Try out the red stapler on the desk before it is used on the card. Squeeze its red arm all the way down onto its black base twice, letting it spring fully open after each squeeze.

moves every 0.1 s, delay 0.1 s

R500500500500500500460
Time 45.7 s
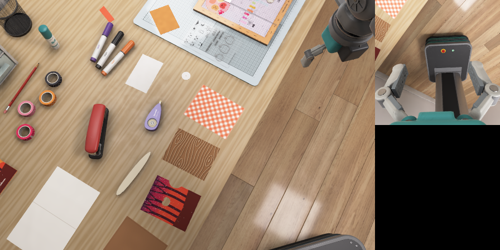C573 R566643326499600500597501525070e575595302

R493500499500500501460
R483500496500501504460
R471499494500502506460
R462499492499503508460
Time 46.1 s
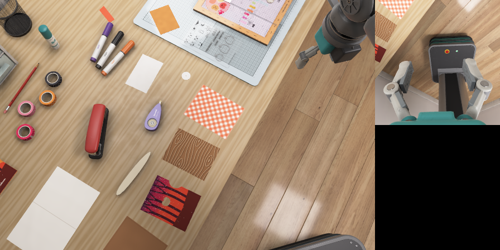C573 R559643325494600500597506523050e571595301

R455498491499504510460
R452497491499504511460
R450497490499503511500
R450496490499503511500
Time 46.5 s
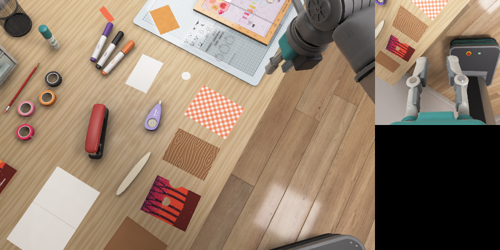C573 R538642321479598499596521518013e559595298

R450495490499504511500
R450494490499504511500
R450493490500504511500
R451493490500504512500
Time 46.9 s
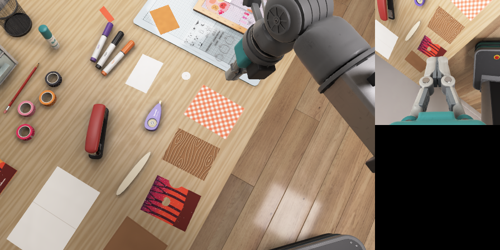C573 R516640316464593500593536512000e546595295

R451492490499504512500
R450491490499503511500
R450490490499503511500
R450490490499504511500
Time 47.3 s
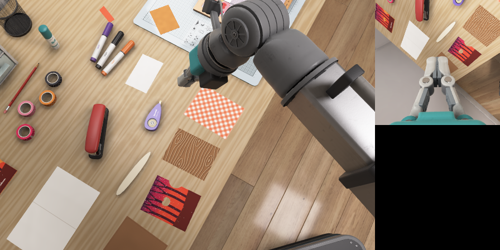C573 R494637312449586501586551506000e533594291

R450490490499504512500
R450489490500504512500
R451488490500504511500
R451487490499503511500
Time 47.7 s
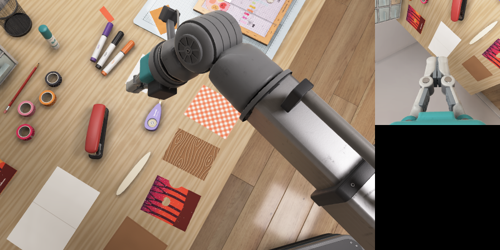C573 R474633308437578503578563502000e523595288

R450487490499503511500
R450486490499504511500
R454486490499504511500
R460487491500503510500
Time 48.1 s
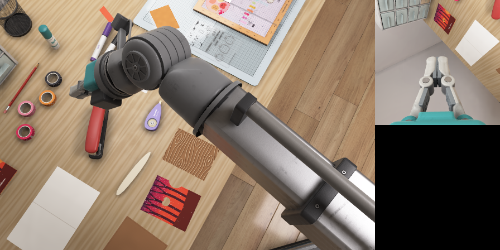C573 R450627303425566506566575496000e505595282

R468490494500502508500
R476493495500502505500
R486495497500501503500
R495497499500500502500
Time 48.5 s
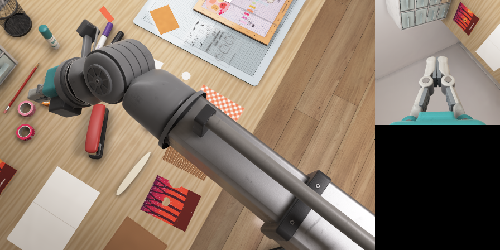C573 R439624301420559509559580494000e497595280

hold
hold
hold
R500501500
R500504500
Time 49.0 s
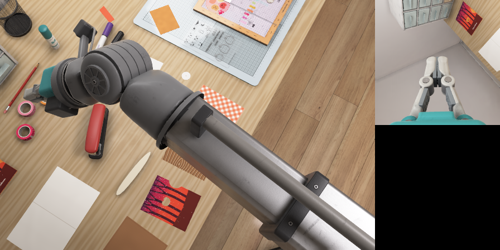C573 R439624301420559508559581494000e497595280

R500508500e500508500
R500512500e500512500
R500516500e500516500
R500520500e500519500
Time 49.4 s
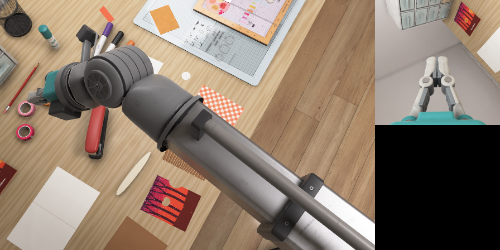C573 R439629301420559508559581494000e497600280

R500523500e500521500
R501526500e499522500
R501528499e498522500
R500527499e498521500
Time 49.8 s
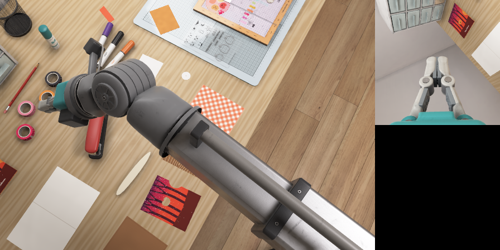C573 R439639301421560508560580494000e497610280

R499526500e499521500
R500525501e500521500
R500526500e500522500
R500525500e500522500
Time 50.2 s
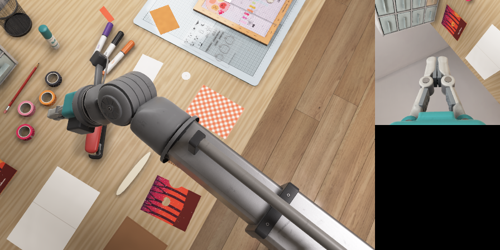C573 R439649301421561508560580494000e497620280

R500525500e500522500
R501525500e500522500
R500526500e500522500
R500526500e499522500
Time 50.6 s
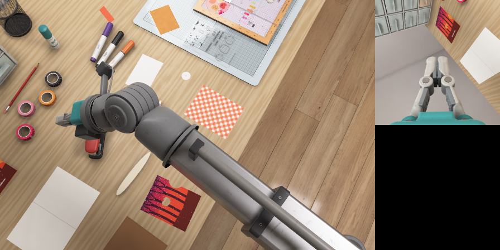C573 R439659301421561508560580494000e497630280

R500526500e500522500
R500525500e500522500
R500525500e500522500
R500525500e500522500
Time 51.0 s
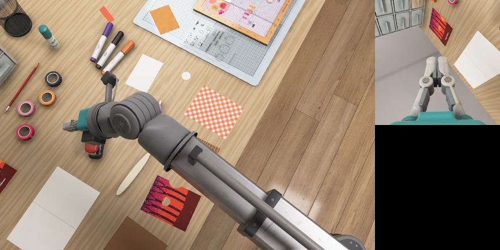C573 R439669301421560508560580494000e497640280

R500525500e500522500
R500524500e500522500
R500525500e500522500
R501526500e500522500
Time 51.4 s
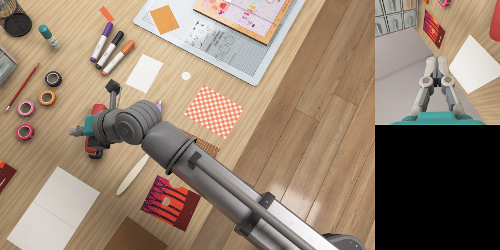C573 R439679301421560508560580494000e497650280

R500525500e500522500
R500525500e500522500
R500525500e500522500
R500525499e500522500
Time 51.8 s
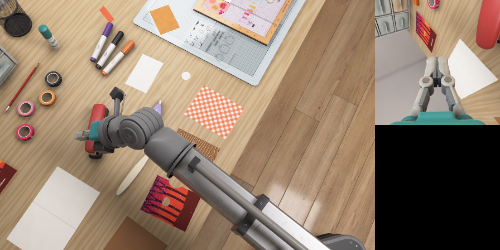C573 R439689301421560508560580494000e497660280

R500524499e500522500
R500522500e501522500
R500518500e502521500
R500513500e501515500
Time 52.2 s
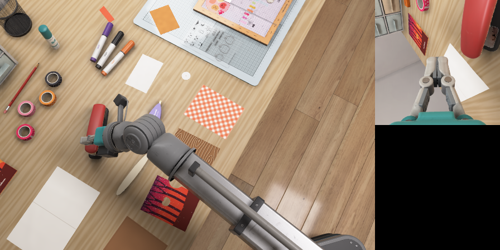C573 R439698301420559508559581494000e497670280

R501508500e500509500
R501504500e500504500
R500501500
hold
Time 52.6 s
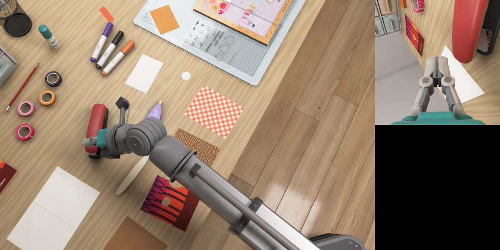C573 R439701301420559508558581494000e497672280

hold
R500500500
R500503503500500498500
R500506506499500496500
R500508507499500493500
R500510506499500492500
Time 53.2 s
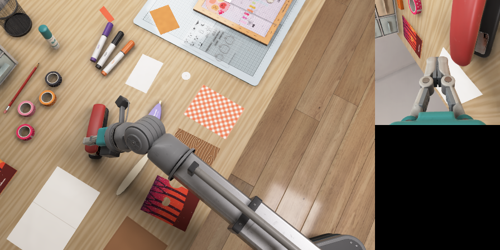C573 R439702303422562508562578493000e495672282

R499512503499500490500
R499514501499500489500
R498513500499500488500
R499512500499500489500
